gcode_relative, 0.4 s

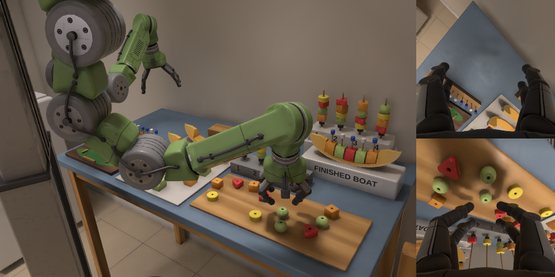R 444 -298 77, 19 33 -92, -86 51 0, 40, tips 18 -28 147, 18 28 147, -18 28 147, -18 -28 146. L 362 478 175, 15 14 -98, 94 -31 10, 126, tips 18 74 147, 18 -74 147, -18 -74 147, -18 74 147. Base. Camera 37 -910 583, 31 85 -43, 92 -38 -8

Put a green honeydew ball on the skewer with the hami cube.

T1 G91 G1 X2.3 Y4.5 Z-5.4 A0.0 B0.0 C0.0 S39.9
